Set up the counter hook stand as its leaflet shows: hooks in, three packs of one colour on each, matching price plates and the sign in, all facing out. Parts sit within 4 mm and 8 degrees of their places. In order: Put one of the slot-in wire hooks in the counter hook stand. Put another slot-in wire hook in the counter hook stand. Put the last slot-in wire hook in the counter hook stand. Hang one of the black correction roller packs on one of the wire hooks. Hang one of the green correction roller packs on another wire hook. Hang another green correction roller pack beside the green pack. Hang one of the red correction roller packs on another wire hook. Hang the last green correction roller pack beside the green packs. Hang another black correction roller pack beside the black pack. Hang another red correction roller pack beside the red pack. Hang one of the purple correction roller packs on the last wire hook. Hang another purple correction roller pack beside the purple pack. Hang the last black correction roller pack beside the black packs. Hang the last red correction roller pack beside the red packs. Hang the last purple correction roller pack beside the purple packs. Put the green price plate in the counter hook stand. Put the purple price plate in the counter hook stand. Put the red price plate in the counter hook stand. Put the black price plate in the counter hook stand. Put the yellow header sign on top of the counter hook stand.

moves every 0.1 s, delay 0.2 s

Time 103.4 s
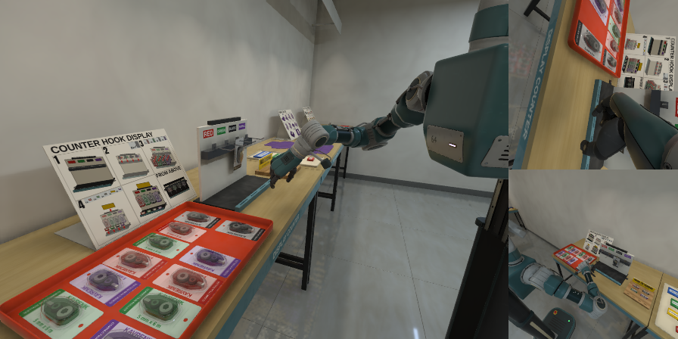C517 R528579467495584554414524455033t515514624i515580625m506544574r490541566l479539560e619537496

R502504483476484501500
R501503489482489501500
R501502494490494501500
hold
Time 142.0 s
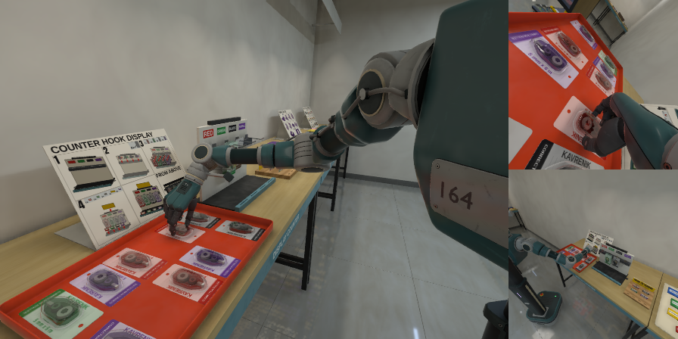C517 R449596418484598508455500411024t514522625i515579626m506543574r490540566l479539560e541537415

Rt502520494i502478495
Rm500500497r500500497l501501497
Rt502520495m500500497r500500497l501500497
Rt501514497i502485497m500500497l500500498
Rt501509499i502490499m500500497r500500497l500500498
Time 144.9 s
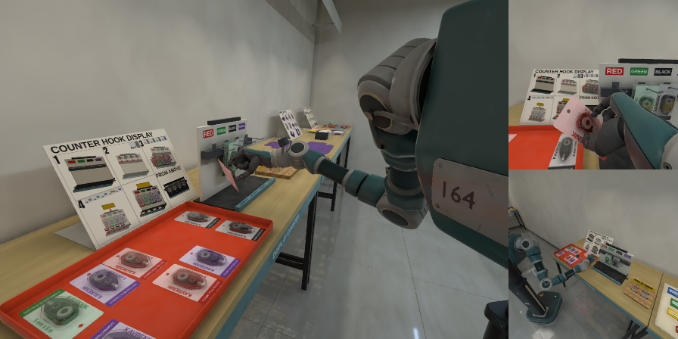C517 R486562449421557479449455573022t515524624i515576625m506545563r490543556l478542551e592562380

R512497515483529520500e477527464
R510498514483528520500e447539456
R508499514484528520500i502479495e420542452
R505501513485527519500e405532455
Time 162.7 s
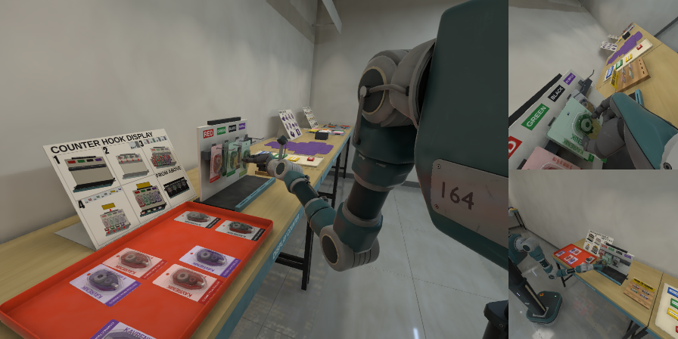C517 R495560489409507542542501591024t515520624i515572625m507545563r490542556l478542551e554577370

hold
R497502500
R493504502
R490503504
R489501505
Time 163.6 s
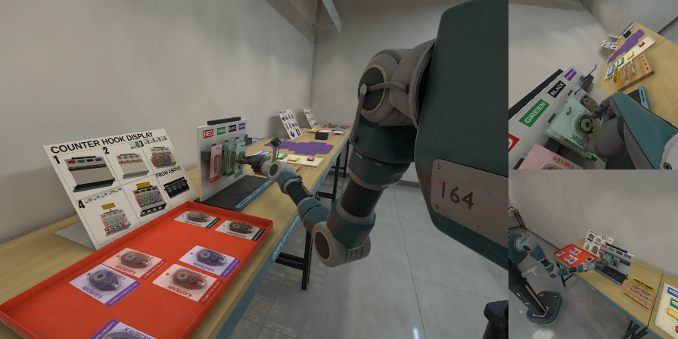C517 R489561492409507541542501591024t515520624i515572625m507545563r490542556l478542551e548576373

R498502500
hold
hold
hold
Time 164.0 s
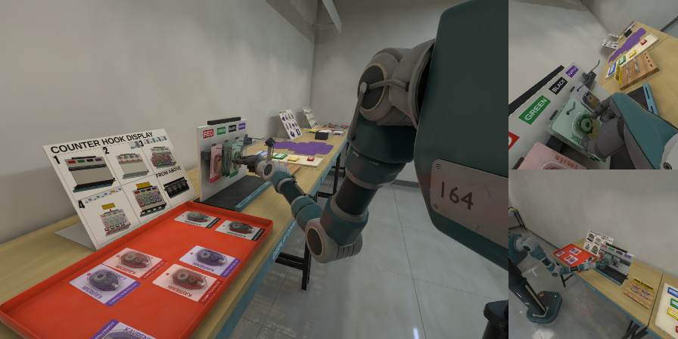C517 R486562493409507542542501591024t515520624i515572625m507545563r490542556l478542551e546576374

hold
R501500499
hold
hold
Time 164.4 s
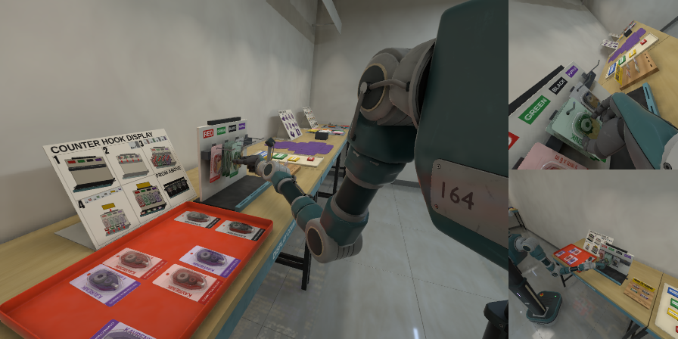C517 R486562493409507542542501591024t515520624i515572625m507545563r490542556l478542551e546576374

hold
Rt500511498i501490498
Rt499500500i500499500
Rt500499500i500501500
Rt500499500i500501500
Rt500498500i500502500
Rt500498500i500502500
Rt500497500i500503500
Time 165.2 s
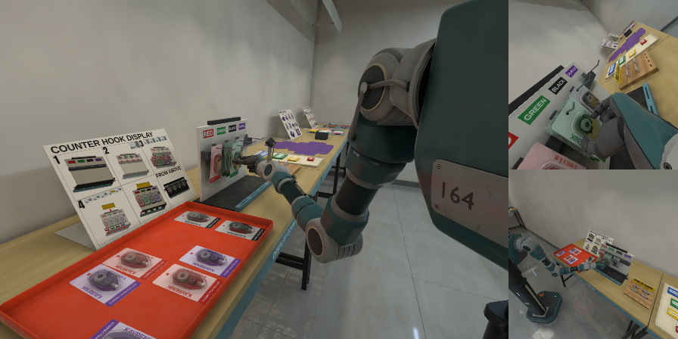C517 R486562493409507542542501591027t515518624i515574625m507545563r490542556l478542551e547576374

Rt500499500m500499504r500498502l500499501
Rm500499507r500498506l501498505
Rm500498507r500500505l500499504
Rm500500506r500500504l501498504
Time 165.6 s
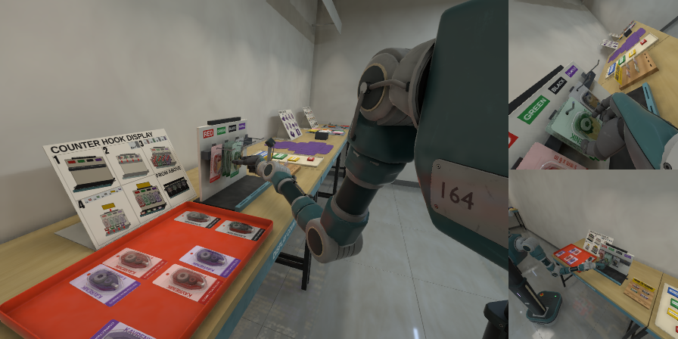C517 R486562493409507542542501591030t515515624i515577625m507544565r490541557l478541551e547576374

Rm500500504l500499504
Rm500501503r500500502l501499504
Rr500500502l500500502
Rr500500502l500500502
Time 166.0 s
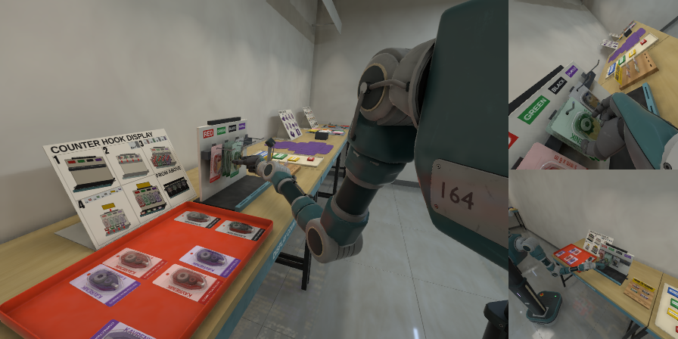C517 R486562493409507542542501591030t515515624i515577625m507543573r490541562l478539557e547576374

R506500497r500500502l500500501
R515500492r500500502
R527501484500501499500t500498500i500502500m500500501
R535500476500501497500
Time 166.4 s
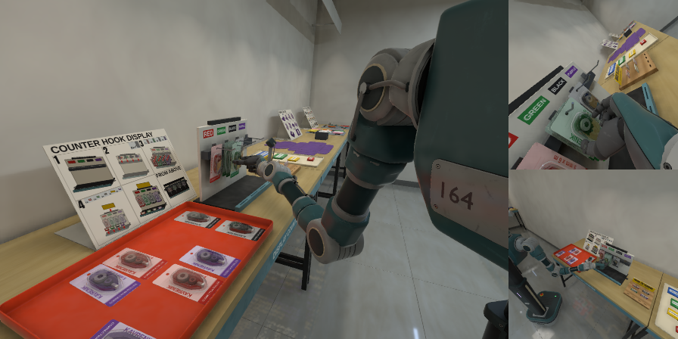C517 R489563492409507542542501591030t515515624i515577625m507544574r490541565l478539560e549576373

R534500469500503491500
R524499464500506483500
R511499460499509475500
R502499456497511469500
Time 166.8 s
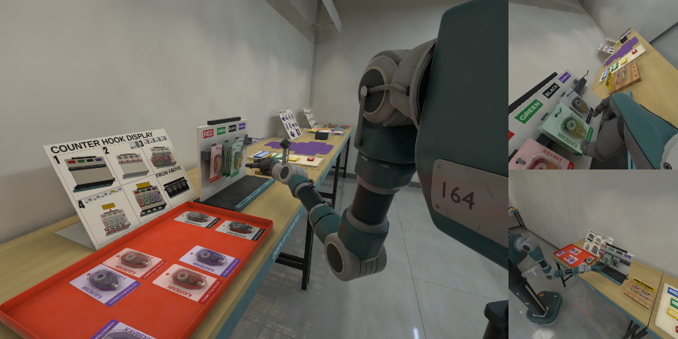C517 R502563481413518546546495589033t515514624i514579625m507544575r490541566l478539560e553580360

R496501454495511466500
R493503453492509465500
R490506454487507466500e471495477
R489509456482505468500e491498493
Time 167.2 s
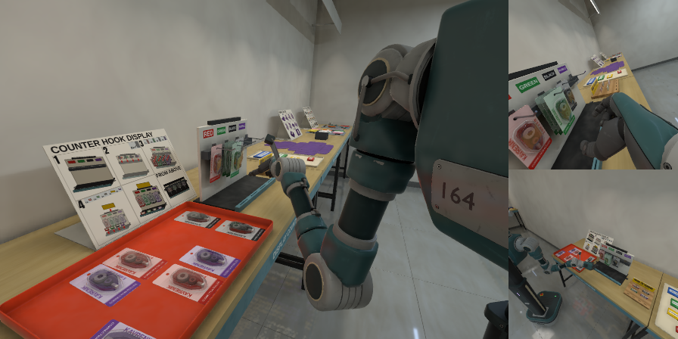C517 R503565466433550555552478583033t515514624i515579625m507544575r490541566l478539560e540581347

R487512458479504469500e496499505
R485514459476503470500e484495509
R481514461474502471500
R479513463473501472500
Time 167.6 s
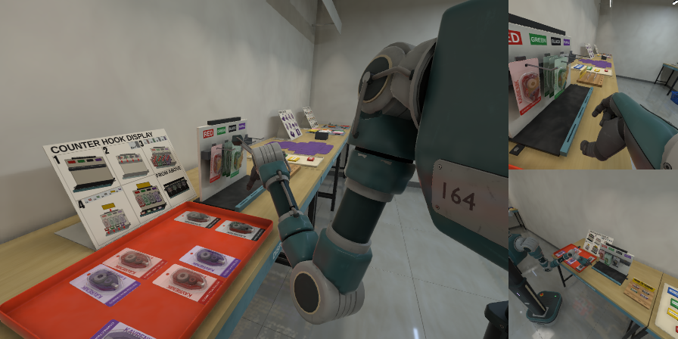C517 R500571446473588539546476586033t515514624i515579625m507544575r490541566l478539560e531580341

R478513465474501473500
R479512468474501474500e461484508
R482513473477500477500e467485506
R485514478482500482500
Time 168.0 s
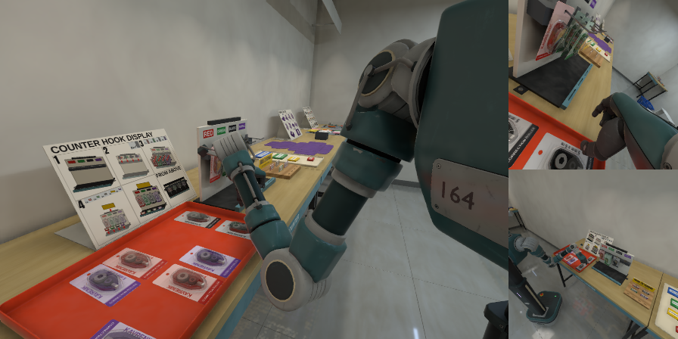C517 R494578430512599506541489591033t515514624i515579625m507544575r490541566l478539560e517574343

R491515485488500488500
R496516492493500494500
R499513497
R500508498
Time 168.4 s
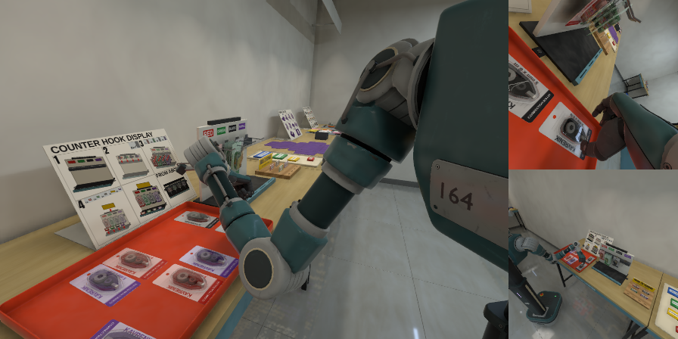C517 R490584423531594489540498592033t515514624i515579625m507544575r490541566l478539560e511571344

hold
R501499499
hold
hold
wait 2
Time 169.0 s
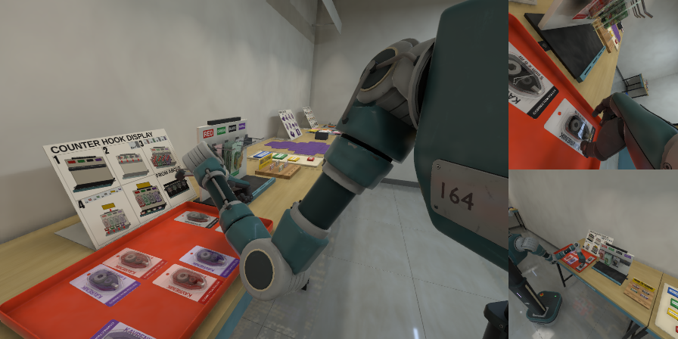C517 R490586423531594488540498592033t515514624i515579625m507544575r490541566l478539560e512572343

hold
R501499500
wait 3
R502505499
R502511499
R502515499
R501515500
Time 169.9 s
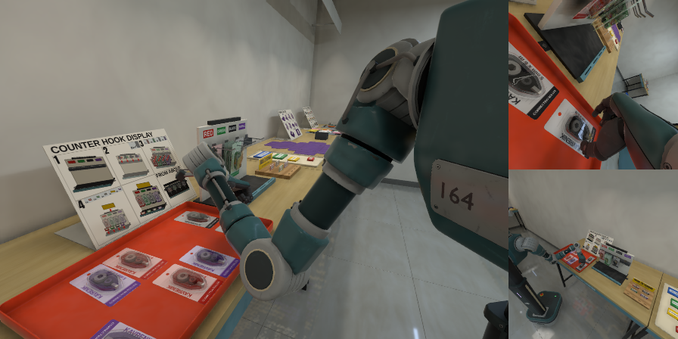C517 R490588423531594488540498592033t515514624i515579625m507544575r490541566l478539560e512572343

R501514500
R501512499
hold
R501502499
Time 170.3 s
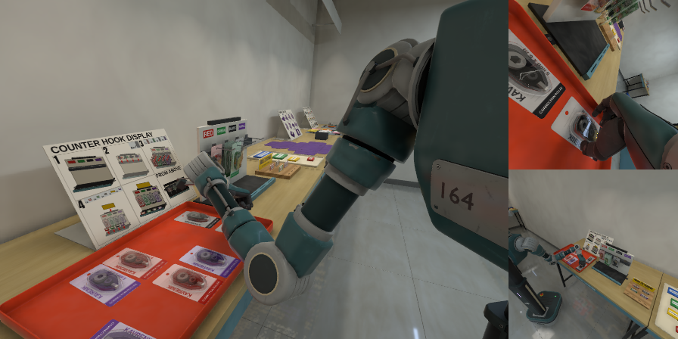C517 R490594423531594488540498592033t515514624i515579625m507544575r490541566l478539560e514573342

hold
Rt500506500i500495500
hold
Ri500495500
Rt500504500i500494500
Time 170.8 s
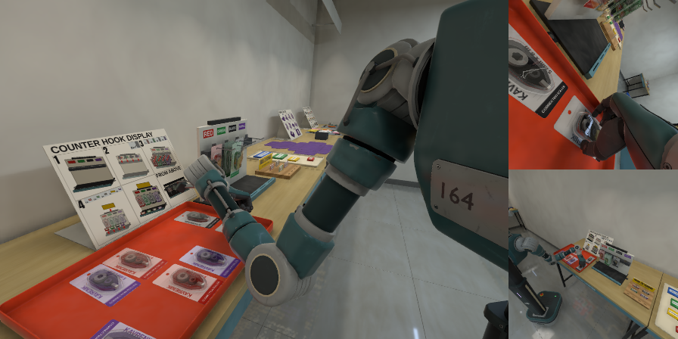C517 R490595423531594488540498592027t515518624i515576625m507544575r490541566l478539560e514573342

Rt500499500i500499500
Rt500507499i501492499m500500499r500500499l501500499
Rt501515497i502486497m500500497r500500497l501500497
Rt502521495i503480495
Rm500500497r500500497l501500497
Rt502521496i503480495m500500497r500500497l501501497
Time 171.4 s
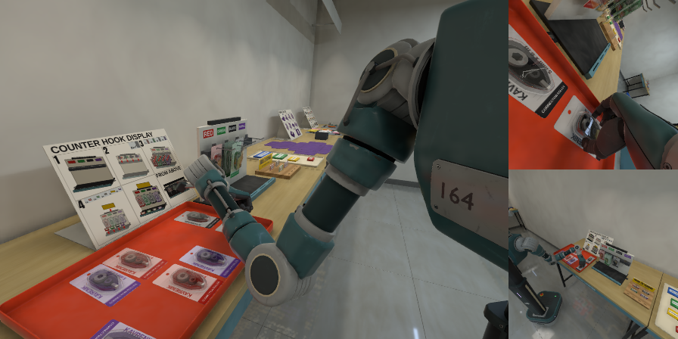C517 R490595423531594488540498592024t515520624i515573625m507544573r490541564l479539558e514573342

Rm500500497
Rm500500497r500500497l500500498
Rm500500497l500500498
R501495499m500500497r500501497l500500498
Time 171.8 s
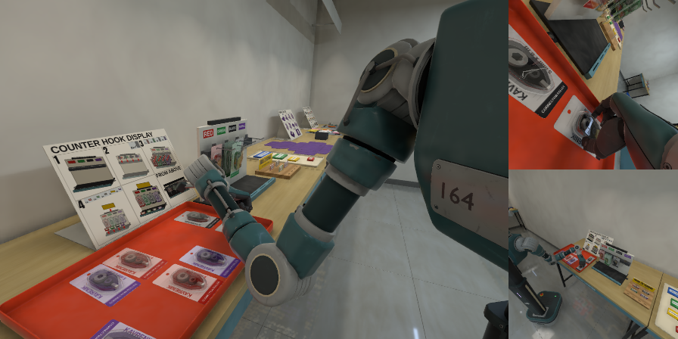C517 R490595423531594488540498592023t515520624i516573625m507544569r490540560l479540554e514573342

R501486499
R502476501501500501500t502520495m500500497l500501499
R504470504504499503500r499501499l500501499
R507469510508498507500
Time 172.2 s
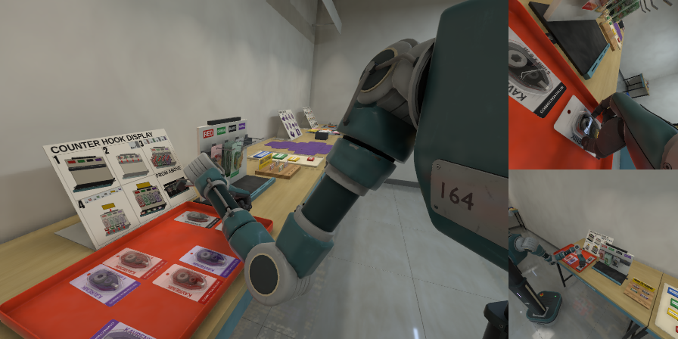C517 R490591423531594488540498592023t515521624i516573625m507544566r490541557l479540552e513572343

R511471517514496512500m500501499r500501499l500501499
R515474524519495516500
R518475530523494520500e528513501
R521476535525495523500
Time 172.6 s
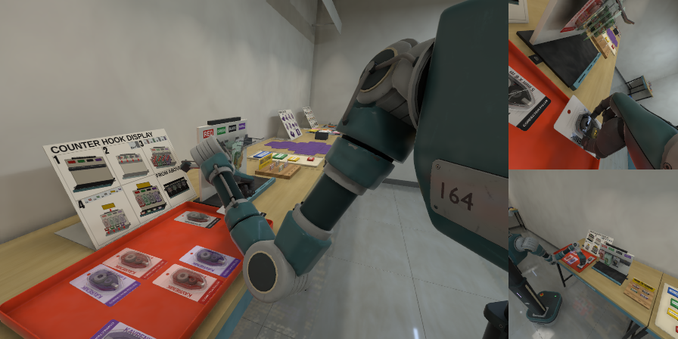C517 R493580429519598503537491592023t515521624i516573625m507544563r490542556l478541551e516574343

R522480539525496525500
R523485540524497526500
R523489542523498527500
R524493543522499528500
